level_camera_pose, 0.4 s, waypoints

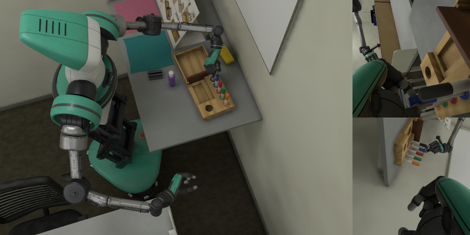R 14 1586 380, 90 42 12, -13 -1 99, 17, tips 15 24 124, 15 69 126, 6 44 74, -10 40 66, -21 39 59. L 145 1614 942, 44 69 -58, 80 0 61, 4, tips 16 -34 123, 16 -60 124, 7 -45 63, -9 -41 57, -21 -38 54. Base. Camera 1761, -4 92 40, 100 4 0
R504897345590542512487499599017t500500500i500500500m500500500r500500500l500500500 L536904486544569442580500561004t500500500i500500500m500500500r500500500l500500500 B500500500

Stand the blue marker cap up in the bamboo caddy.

R504897345590542511488500599018m500499500l500499499 L536906486544569442580500561000t502481493i503518493r500500499l501500500
